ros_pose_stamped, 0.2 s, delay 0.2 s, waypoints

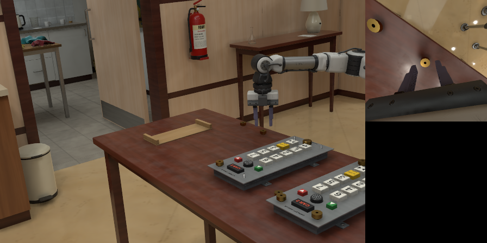R 579 -434 45, 0 1 -100, -87 48 0, 42. Base. Camera 1336 1007 585, -28 -91 -30, -95 32 -8
pose: {position: {x: 0.5788, y: -0.4340, z: 0.0452}, orientation: {x: -0.508, y: 0.861, z: 0.003, w: 0.002}}
gripper: {position: 0.0417}
base: {forward: 0.0000, left: 0.0000, turn_left: 0.000}

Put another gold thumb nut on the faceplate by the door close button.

pose: {position: {x: 0.5809, y: -0.4361, z: 0.0173}, orientation: {x: -0.506, y: 0.862, z: 0.002, w: 0.001}}
base: {forward: -0.0002, left: 0.0005, turn_left: 0.000}
